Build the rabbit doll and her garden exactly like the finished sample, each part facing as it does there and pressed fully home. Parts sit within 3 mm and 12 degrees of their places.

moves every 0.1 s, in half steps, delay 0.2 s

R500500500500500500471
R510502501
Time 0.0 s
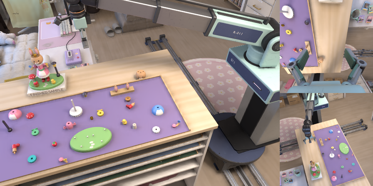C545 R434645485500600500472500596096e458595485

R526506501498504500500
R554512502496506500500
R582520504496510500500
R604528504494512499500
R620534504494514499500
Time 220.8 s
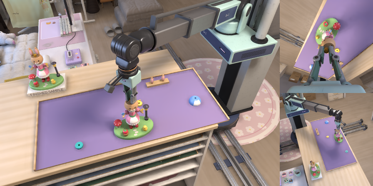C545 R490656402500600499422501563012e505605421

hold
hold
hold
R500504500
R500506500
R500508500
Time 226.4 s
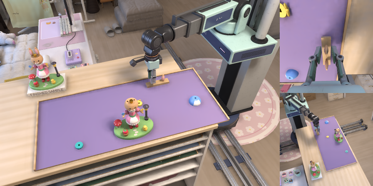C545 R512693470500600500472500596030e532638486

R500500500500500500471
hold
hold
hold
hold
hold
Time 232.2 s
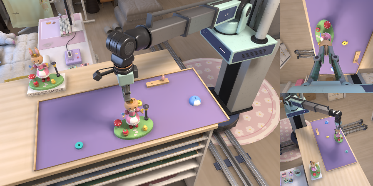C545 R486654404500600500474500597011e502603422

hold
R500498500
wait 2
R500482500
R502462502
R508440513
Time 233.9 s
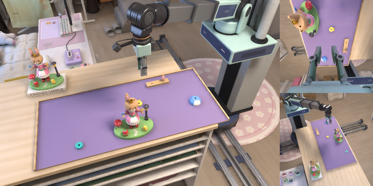C545 R504646435499600500474500597030e521597452

R567564613
R565570609
R562576606
R559584600
R555592593500498500500
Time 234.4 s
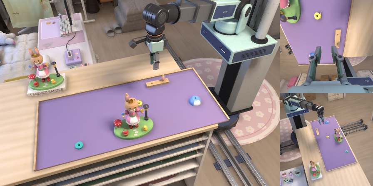C545 R517659457500600500473500596030e534609474

R549600580
R539602565
R525590543
R515570526
R507544511
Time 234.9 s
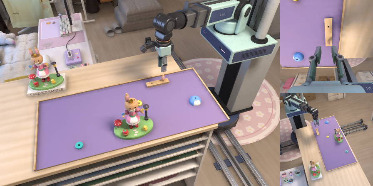C545 R526678473500600500473500596030e544626489

hold
hold
hold
hold
R500508500500498500500
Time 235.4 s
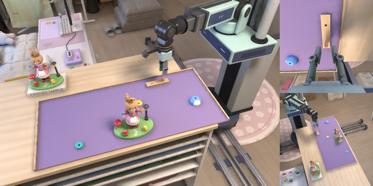C545 R527684474500600500473500596030e545631490

R500516500500496500500
R500530500
R500538500
R500540500
R500536500
R500526500
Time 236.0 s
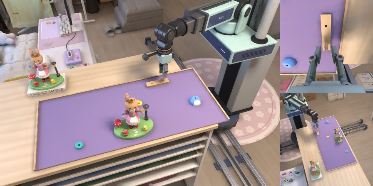C545 R527689474500600500471500596030e545635490

R500518500
hold
hold
hold
R500500500500500500470
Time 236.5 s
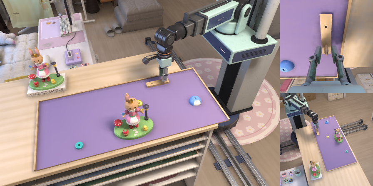C545 R527693474500600500471500596030e545638490

hold
hold
hold
hold
hold
hold
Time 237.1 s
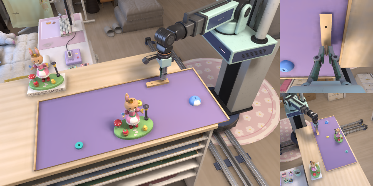C545 R527693474500600500471500596011e545638490

hold
R500482500
R500462500
R497430492
R490408481
R481394459
R471390442
R461396423
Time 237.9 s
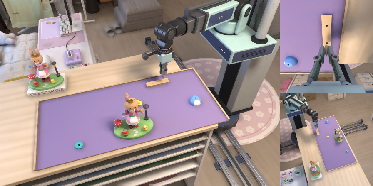C545 R526682473500600500471500596011e544627488

R454404410500502500500
R448416399
R444424393
R443432388500502500500
R443438386
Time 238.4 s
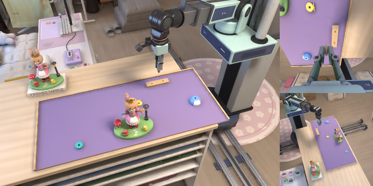C545 R518662457500600500472500596011e534611471

R441444384500502500500
R440450380500502500500
R438456380
R438460380500502500500
R440470378500502500500
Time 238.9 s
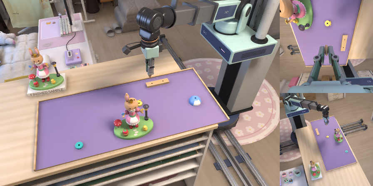C545 R506651433500600501473499596011e521600448

R440478382
R446494397
R456508416498502500500
R474526447
R487534470
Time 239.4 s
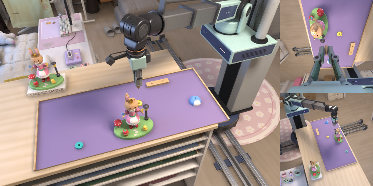C545 R495646411500600501474499597011e510596426

R495528489
hold
hold
R500502500
hold
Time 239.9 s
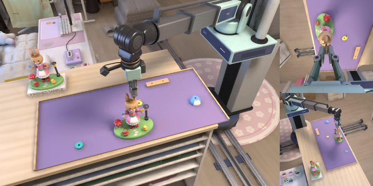C545 R492651405500600500475500597011e508600423

hold
R500504500500500502500
R500506500
R500508500
R500510500
R500512500
R500512500
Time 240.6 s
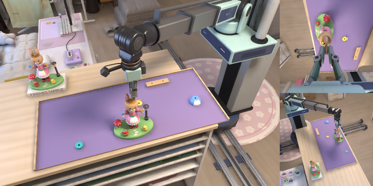C545 R492652405499600500475500597011e508601423

hold
R500504500
hold
hold
R500504500
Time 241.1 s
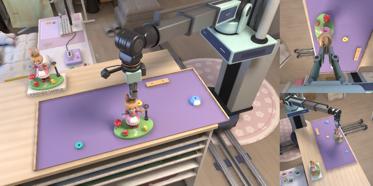C545 R492653405499600500475500597011e508602423

R500506500
R500508500
R500512500
R498514500
R498514500
hold
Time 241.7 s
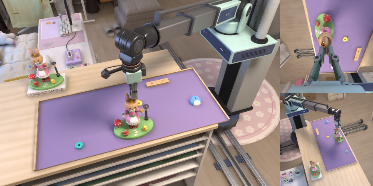C545 R492654405499600500475500597011e509603424

hold
R498510500
R498506500
R498502500
R498502500502500500512
hold
R500500500
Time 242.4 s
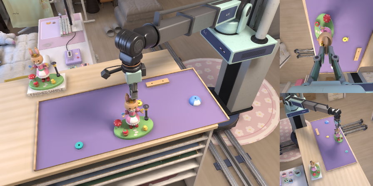C545 R492654405499600500475500597011e508603424

R500500500500500500500
hold
hold
hold
R500482500
R504462500
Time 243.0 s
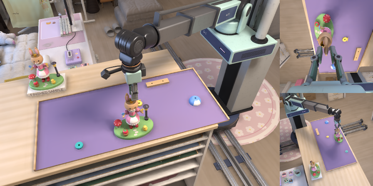C545 R492654405499600501475499597023e508603424

R517448506
R539448515
R571464531
R599480544500500500540
R621498553500498500540
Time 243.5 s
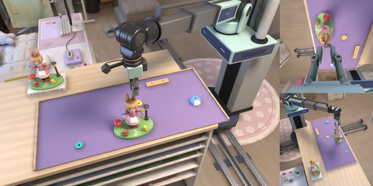C545 R495647407499600500475499597023e513596425

R630514556500498500540
R634524556500498500540
R634530558500500498540
R632536558500500498532
R630540558
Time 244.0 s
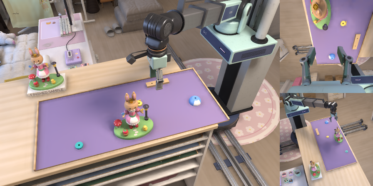C545 R519647417499600500474499596070e537598437

R630546556
R628550556
R626554555
R625558553
R625564553
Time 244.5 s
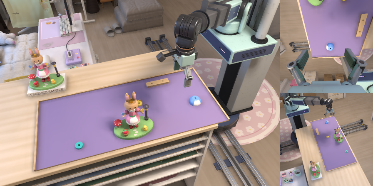C545 R545656429499600500474499596096e561607450

R623568553
R619574553
R615578550
R609588547
R601596544
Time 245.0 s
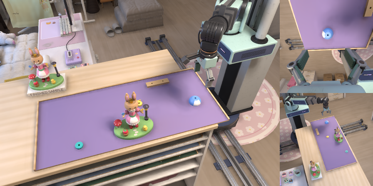C545 R570669439499600500474499596096e582620462

R586604539
R569604530
R546592522
R527572511
R513546506
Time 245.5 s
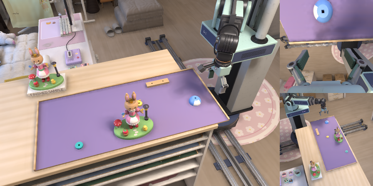C545 R588689447499600501474499596096e597636471

hold
hold
hold
hold
R500508500498498500500
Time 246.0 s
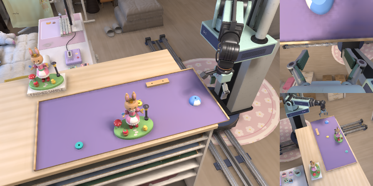C545 R590697448500600500474500596096e598641472

R500516500
R500530500
R500538500
R500536500
R498526500
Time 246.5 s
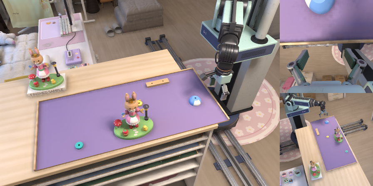C545 R590700448500600500473500596096e598644472

R496514500
R492506499
R486502496
R482500496
R475500493
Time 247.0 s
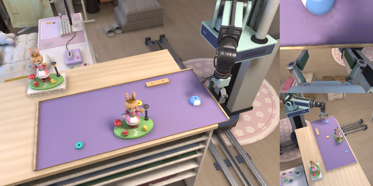C545 R589704448500600500473500596096e597647472

R465500490
R445500485
R432500480
R426500479
R422500479
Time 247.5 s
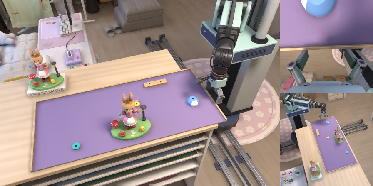C545 R584704447501600500473501596096e592647470

R420500478
R420500478
R420500476500500502500
R422500477
R420500476
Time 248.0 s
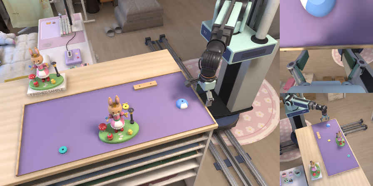C545 R570704443501600500473501596096e581647466

R420502478
R420502478
R420502478
R420502478
R420502478
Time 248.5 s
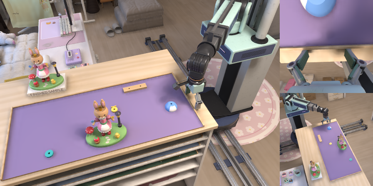C545 R557704439501600500473501596096e569647461

R424502479
R432502480
R446502483
R461502487
R483502494
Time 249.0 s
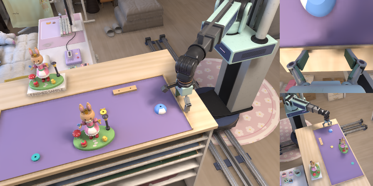C545 R545704436501600500473501596096e558647457

R500502500
R504502500
hold
R504500500
hold
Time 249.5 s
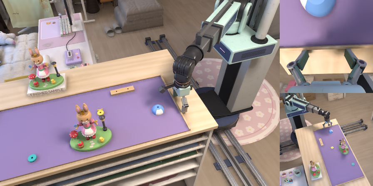C545 R544704436500600500473501596096e558647457

hold
hold
R502484500
R500464500
R500434500
R500410500
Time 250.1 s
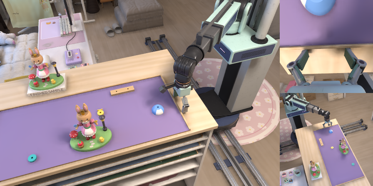C545 R544703436500600500473500596096e558645457

R500390500
R500378500
R500378500
R500386500
R500408500
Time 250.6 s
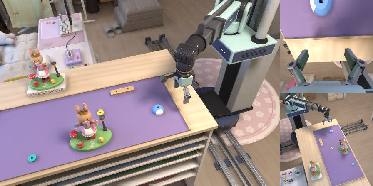C545 R544681436500600499473501596096e558628457

R500432500
R500460500
R500480500
hold
hold
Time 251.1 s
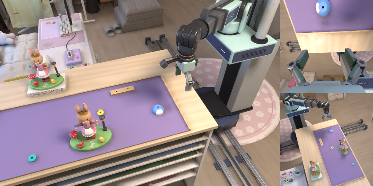C545 R544668436500600500473500596096e558617456

hold
hold
hold
hold
hold
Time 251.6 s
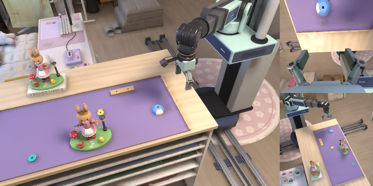C545 R544668436500600500473500596096e558616456

hold
hold
hold
hold
hold
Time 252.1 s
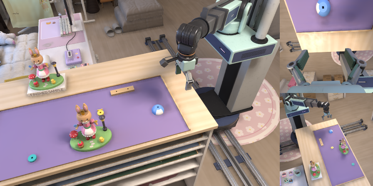C545 R544668436500600500473500596096e558616456

done
